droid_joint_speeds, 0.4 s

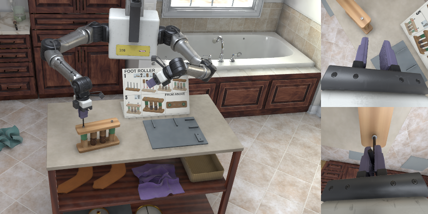R joints 93 39 -103 81 94 -80 -84, 614 -262 219, 1 0 -100, 82 57 0, 5. L joints 76 30 -56 85 114 -88 112, 554 78 381, -24 -69 -68, -85 48 -19, 26. Torso joints 378. Base. Camera 2155 -98 1281, -83 12 -54, 9 99 9

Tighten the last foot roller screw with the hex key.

[0.05, -0.02, -0.10, -0.01, 0.05, 0.04, 2.21, 1.00, -0.01, 0.00, 0.00, 0.00, 0.00, 0.00, 0.00, 0.73, 0.005, 0.000, 0.000, 0.000]
